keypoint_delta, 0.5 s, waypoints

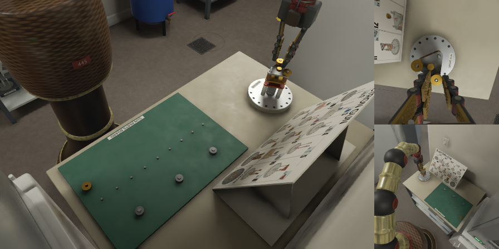R 303 513 686, -1 100 0, -81 -1 58, 22. Base. Camera 666, 2 78 63, 100 -2 0

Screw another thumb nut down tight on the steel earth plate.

R499499500469501486535501513 B500500500
